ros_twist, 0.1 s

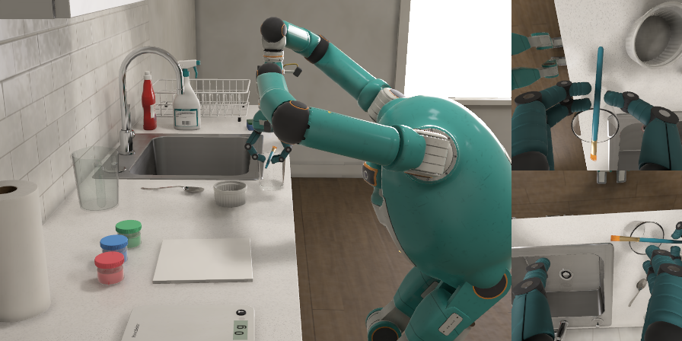R 435 -172 198, 0 0 -100, 0 100 0, 126, tips 0 -75 146, 12 74 147, -12 74 147. L 444 12 95, 0 1 -100, 99 -11 0, 15, tips 0 18 130, 12 -14 130, -12 -14 130. Camera 429 1649 595, 3 -95 -30, -100 -3 0

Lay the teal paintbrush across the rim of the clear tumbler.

right_twist: {linear: {x: 0.000, y: 0.000, z: 0.000}, angular: {x: 0.00, y: 0.00, z: 0.00}}
right_gripper: {position: 0.126}
right_thumb: {thumb_x: 0.000, thumb_y: 0.000, thumb_z: 0.000}
right_index: {index_x: 0.000, index_y: 0.000, index_z: 0.000}
right_middle: {middle_x: 0.000, middle_y: 0.000, middle_z: 0.000}
left_twist: {linear: {x: 0.000, y: 0.000, z: 0.000}, angular: {x: 0.00, y: 0.00, z: 0.00}}
left_gripper: {position: 0.040}
left_thumb: {thumb_x: 0.000, thumb_y: 0.000, thumb_z: 0.000}
left_index: {index_x: 0.000, index_y: 0.000, index_z: 0.000}
left_middle: {middle_x: 0.000, middle_y: 0.000, middle_z: 0.000}
